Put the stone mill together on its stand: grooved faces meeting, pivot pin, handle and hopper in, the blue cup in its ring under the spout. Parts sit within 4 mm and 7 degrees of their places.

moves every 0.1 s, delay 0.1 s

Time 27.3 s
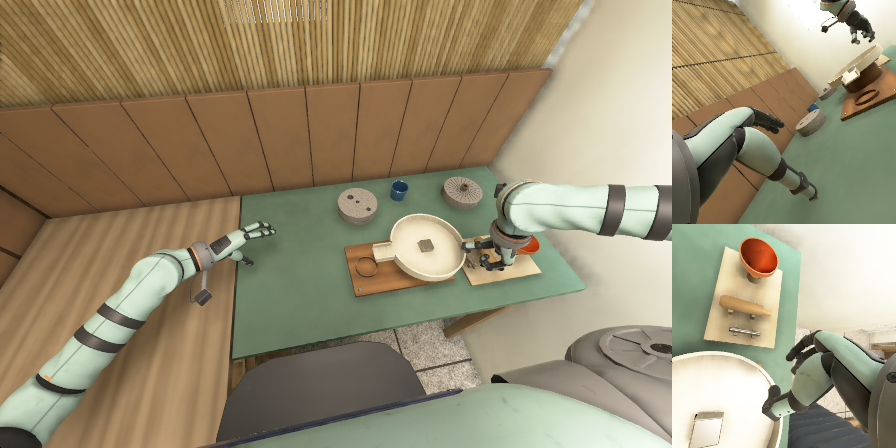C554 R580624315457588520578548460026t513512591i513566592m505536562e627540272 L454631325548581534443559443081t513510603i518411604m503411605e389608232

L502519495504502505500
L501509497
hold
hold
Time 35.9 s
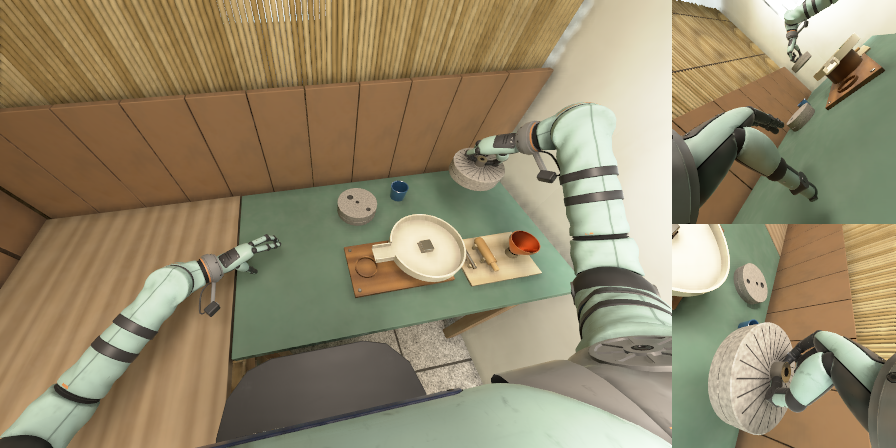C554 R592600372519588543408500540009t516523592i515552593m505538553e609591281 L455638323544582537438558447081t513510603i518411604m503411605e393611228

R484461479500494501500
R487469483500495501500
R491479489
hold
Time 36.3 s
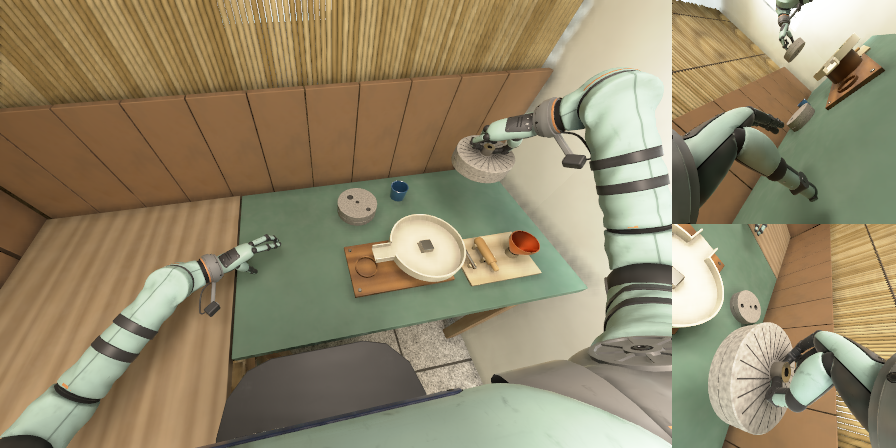C554 R585585363515588545405500532009t516523592i515552593m505538553e615583280 L455638323544582537438558447081t513510603i518411604m503411605e393611228

hold
hold
R498494497500499500500
hold
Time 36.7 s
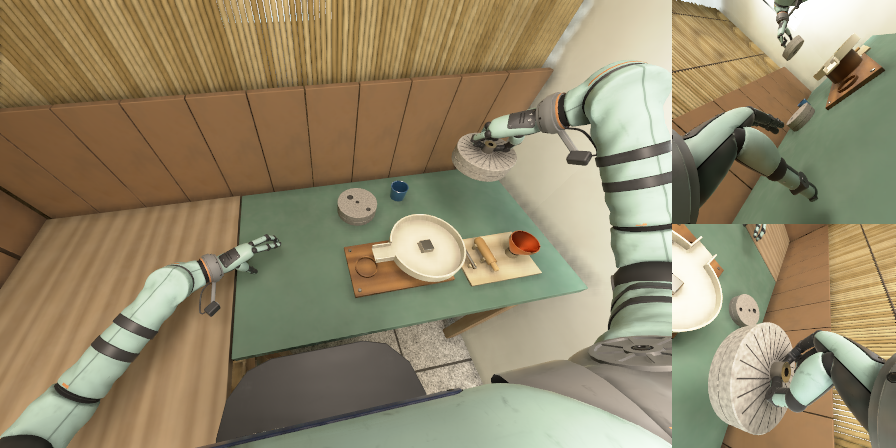C554 R584582362514588545405500530009t516523592i515552593m505538553e616582280 L455638323544582537438558447081t513510603i518411604m503411605e393611228

hold
hold
hold
R497498494500498500500
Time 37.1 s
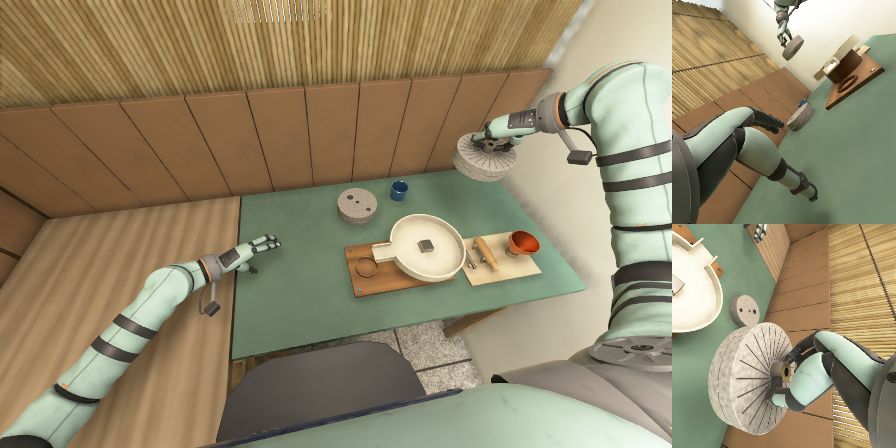C554 R583582362514588545404500529009t516523592i515552593m505538553e616582280 L455638323544582537438558447081t513510603i518411604m503411605e393611228

R494502490500494500500
R489507486499490500500e496510497
R486511482499486500500e496512495
R484513480499483499500
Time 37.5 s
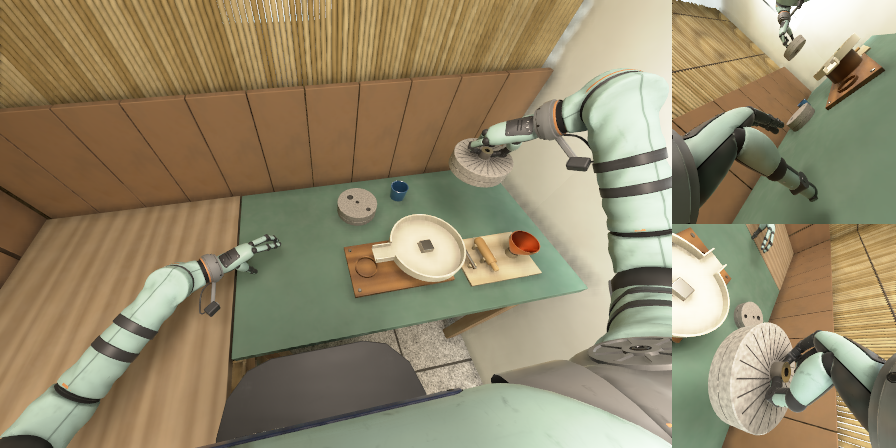C554 R581585359510589545402500521009t516523592i515552593m505538553e615585278 L455638323544582537438558447081t513510603i518411604m503411605e393611228

R483515478499483499500
R483515478499483500500 L499498498
R484516478498482500500
R484516478498482499500
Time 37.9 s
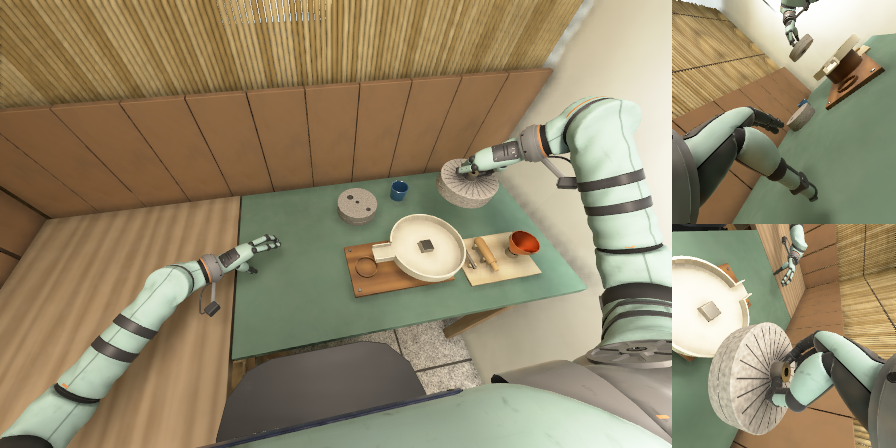C554 R574594351499589546400501495009t516523592i515552593m505538553e614590274 L455638323544582537438558447081t513510603i518411604m503411605e393611228

R483516478499482499500t499519488i505480485m500500499
R483516478499482500500
R483515477498482500500e495509497
R483515477498482499500e494508498
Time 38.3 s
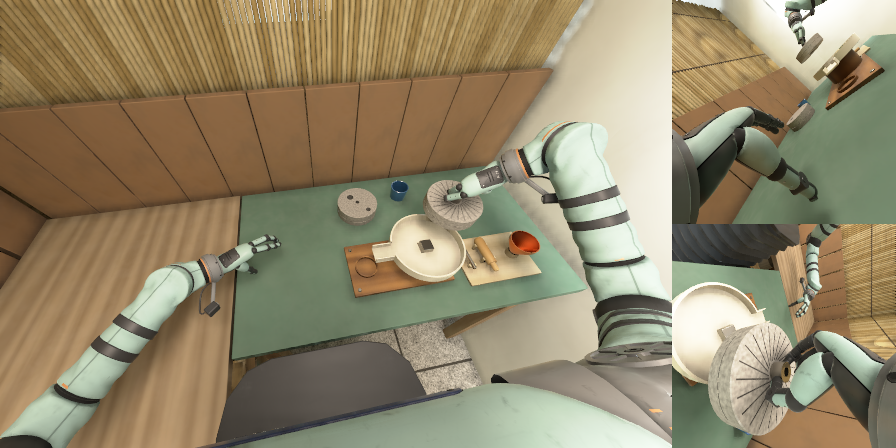C554 R567603342487590543405502468009t515523592i515552593m505538553e613594271 L455638323544582537438558447081t513510603i518411604m503411605e393611228

R483516479498483499500e496506498
R485516481499484499500e496506498
R488516483499486500500e496507498
R491514488499491500500e496506497
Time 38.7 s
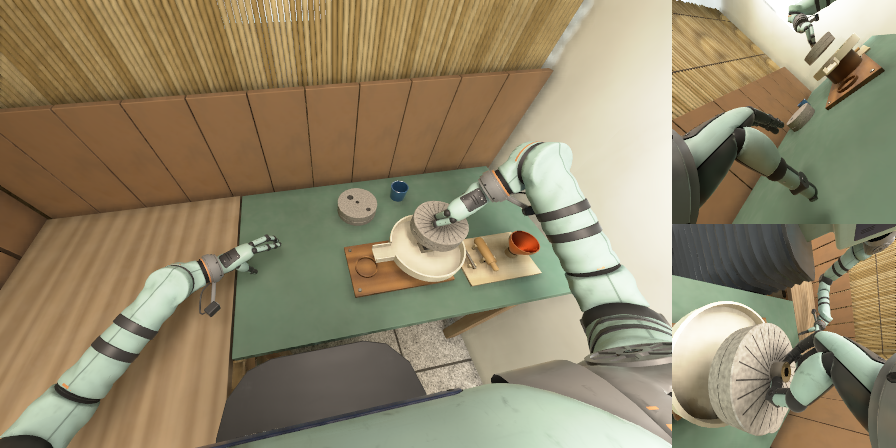C554 R560613333478590537417502445009t515523592i515552593m505538552e610598270 L455638323544582537438558447081t513510603i518411604m503411605e393611228

R495513492499496499500
R498509495500498499500
R499504497500499500500
R500499498
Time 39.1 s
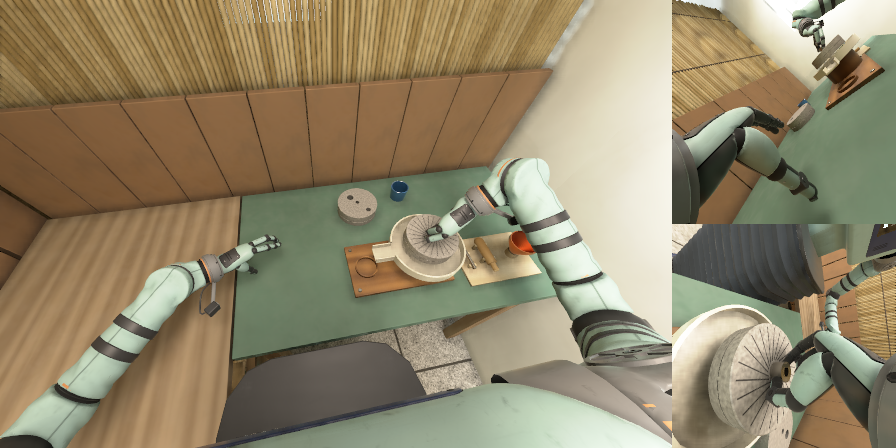C554 R557620330475591534422502437009t515523592i515552593m505538552e608601268 L455638323544582537438558447081t513510603i518411604m503411605e393611228

hold
hold
hold
R499495498
